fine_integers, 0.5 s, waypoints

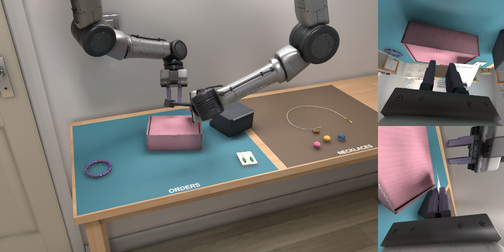R 168 -43 132, 86 11 -50, 50 5 86, 0. L 258 25 120, -57 4 -82, -6 -100 0, 24. Base. Camera -804 52 650, 85 -6 -52, -8 -100 -1
16810,-4319,13231,15105,16954,9819,6,25796,2501,11977,-29782,909,9344,2414,0,0,0

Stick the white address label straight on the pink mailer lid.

16048,3165,13101,16667,15814,8316,0,25794,2502,11967,-29789,908,9335,2414,2,-11,-1
